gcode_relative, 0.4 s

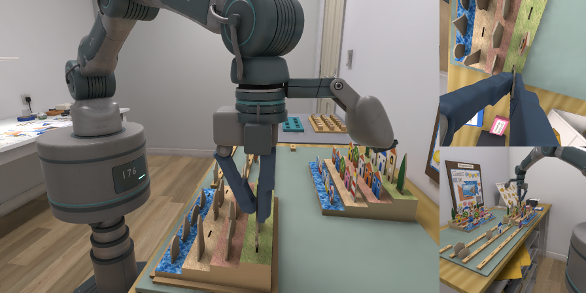R 704 -278 130, 0 0 -100, 96 27 0, 2. Base. Camera 822 -616 335, -45 85 -29, 89 46 -3

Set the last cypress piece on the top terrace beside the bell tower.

G91 G1 X-0.4 Y1.4 Z-0.5 A0.0 B0.0 C0.0 S0.0
